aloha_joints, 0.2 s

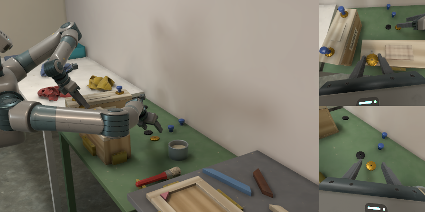R joints 92 43 -103 105 -116 39 35, 731 -122 69, 53 44 -72, 64 -77 0, 75. L joints 116 13 -94 141 87 -97 -39, 436 53 193, 52 13 -85, 25 -97 0, 47. Torso joints 569. Base. Camera 1 -1757 912, 39 84 -37, 90 -43 -2
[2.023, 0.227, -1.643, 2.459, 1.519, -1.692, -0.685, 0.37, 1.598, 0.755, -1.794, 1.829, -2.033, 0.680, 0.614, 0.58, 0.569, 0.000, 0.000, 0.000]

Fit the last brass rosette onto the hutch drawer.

[2.005, 0.263, -1.667, 2.429, 1.477, -1.685, -0.749, 0.29, 1.598, 0.755, -1.794, 1.829, -2.033, 0.680, 0.614, 0.58, 0.569, 0.000, 0.000, 0.000]
